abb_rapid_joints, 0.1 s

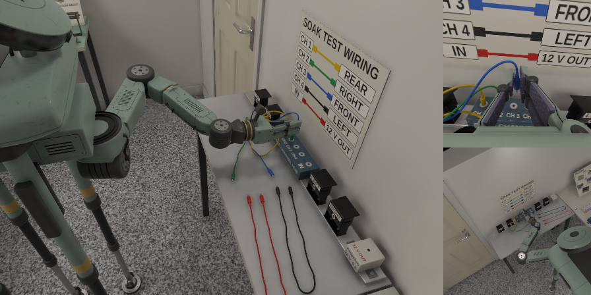R joints -76 95 96 136 0 -61 79, 801 49 152, 100 1 -8, 2 -100 7, 10. Torso joints 575. Base. Camera 374 -657 756, 19 73 -66, 97 -26 -1
MoveAbsJ [-75.6,94.9,96.2,136.2,0.3,-60.7,79.4], vmax, fine, tool0;
g_MoveTo 10.2;
Set_torso [575.3];
Set_base [0.0,0.0,0.0];

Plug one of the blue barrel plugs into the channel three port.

MoveAbsJ [-74.3,90.4,102.1,133.8,12.9,-61.0,79.5], vmax, fine, tool0;
g_MoveTo 0.0;
